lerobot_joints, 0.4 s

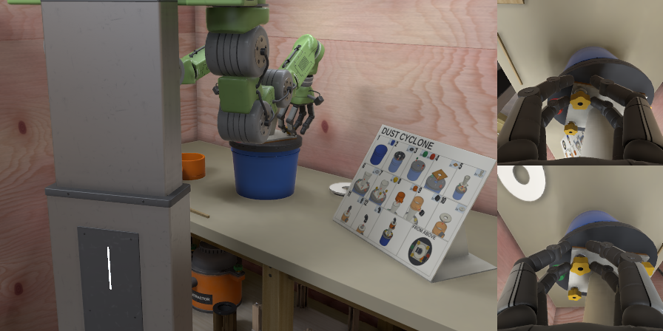R joints 8 14 83 14 60 -132 -103, 611 -223 211, 12 17 -98, -84 54 -1, 21, tips 19 -21 145, 18 16 145, -18 23 146, -18 -23 146. L joints -19 47 41 18 65 -139 -136, 621 -38 210, -11 -18 -98, 86 -52 0, 21, tips 18 21 145, 18 -16 145, -18 -22 146, -18 23 146. Torso joints 686. Base. Camera -1178 -579 594, 93 26 -27, 27 -96 0
{"right_j1.pos": 7.7, "right_j2.pos": 14.0, "right_j3.pos": 82.8, "right_j4.pos": 13.7, "right_j5.pos": 59.5, "right_j6.pos": -132.1, "right_j7.pos": -103.2, "right_grip.pos": 16, "right_thumb_x.pos": 18.8, "right_thumb_y.pos": -20.7, "right_thumb_z.pos": 145.2, "right_index_x.pos": 18.4, "right_index_y.pos": 15.9, "right_index_z.pos": 144.5, "right_middle_x.pos": -18.4, "right_middle_y.pos": 22.7, "right_middle_z.pos": 146.3, "right_ring_x.pos": -18.4, "right_ring_y.pos": -22.5, "right_ring_z.pos": 146.2, "left_j1.pos": -18.6, "left_j2.pos": 46.9, "left_j3.pos": 41.2, "left_j4.pos": 18.1, "left_j5.pos": 65.3, "left_j6.pos": -138.7, "left_j7.pos": -136.0, "left_grip.pos": 17, "left_thumb_x.pos": 18.5, "left_thumb_y.pos": 20.9, "left_thumb_z.pos": 145.1, "left_index_x.pos": 18.4, "left_index_y.pos": -16.4, "left_index_z.pos": 144.7, "left_middle_x.pos": -18.4, "left_middle_y.pos": -22.2, "left_middle_z.pos": 146.3, "left_ring_x.pos": -18.4, "left_ring_y.pos": 23.2, "left_ring_z.pos": 146.3, "t1.pos": 686.4, "forward.pos": 0.0, "left.pos": 0.0, "turn_left.pos": 0.0}

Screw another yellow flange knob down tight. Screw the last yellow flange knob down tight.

{"right_j1.pos": 7.8, "right_j2.pos": 33.6, "right_j3.pos": 61.7, "right_j4.pos": 11.8, "right_j5.pos": 68.8, "right_j6.pos": -144.2, "right_j7.pos": -142.1, "right_grip.pos": 34, "right_thumb_x.pos": 18.8, "right_thumb_y.pos": -28.8, "right_thumb_z.pos": 146.8, "right_index_x.pos": 18.4, "right_index_y.pos": 28.3, "right_index_z.pos": 146.6, "right_middle_x.pos": -18.4, "right_middle_y.pos": 28.4, "right_middle_z.pos": 146.8, "right_ring_x.pos": -18.4, "right_ring_y.pos": -28.3, "right_ring_z.pos": 146.7, "left_j1.pos": -19.6, "left_j2.pos": 26.8, "left_j3.pos": 64.6, "left_j4.pos": 19.4, "left_j5.pos": 57.5, "left_j6.pos": -130.1, "left_j7.pos": -95.7, "left_grip.pos": 35, "left_thumb_x.pos": 18.5, "left_thumb_y.pos": 28.9, "left_thumb_z.pos": 146.8, "left_index_x.pos": 18.4, "left_index_y.pos": -28.4, "left_index_z.pos": 146.6, "left_middle_x.pos": -18.4, "left_middle_y.pos": -28.2, "left_middle_z.pos": 146.8, "left_ring_x.pos": -18.4, "left_ring_y.pos": 28.1, "left_ring_z.pos": 146.8, "t1.pos": 686.4, "forward.pos": -0.1, "left.pos": -0.1, "turn_left.pos": 0.0}
